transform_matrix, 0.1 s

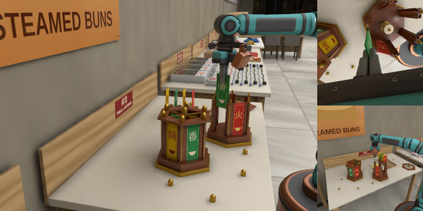R 591 278 294, 0 -1 -100, -45 -89 1, 2. Camera 417 1602 580, 32 -90 -29, -94 -33 0
matrix: 0.895 -0.447 0.000 0.591 -0.447 -0.895 -0.007 0.278 0.003 0.006 -1.000 0.294; gripper: 0.002

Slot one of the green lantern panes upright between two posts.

matrix: 0.895 -0.447 0.001 0.591 -0.447 -0.895 -0.006 0.278 0.003 0.005 -1.000 0.250; gripper: 0.000
